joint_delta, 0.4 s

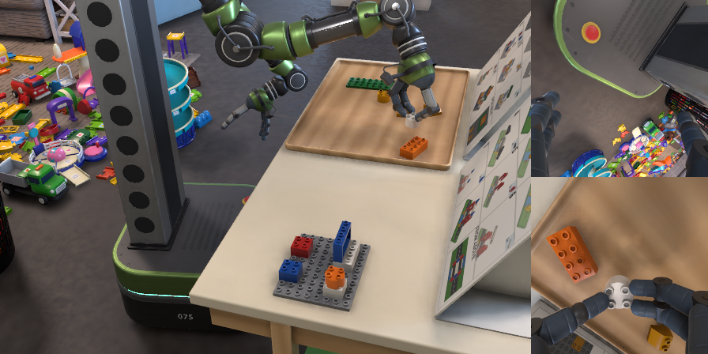R joints 0 19 87 -31 -81 -129, 625 -277 802, 0 0 -100, -60 80 0, 20, tips 0 -19 129, 12 18 130, -12 18 130. L joints 11 0 40 12 -109 18, 142 211 487, -50 -10 -86, -74 -47 48, 126, tips 0 75 145, 12 -74 147, -12 -74 147. Torso joints 565. Base. Camera 505 -1519 1478, -14 82 -56, 99 13 -6

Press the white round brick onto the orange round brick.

R631490551503473464485t500510495i500493497m500492497 B500500500
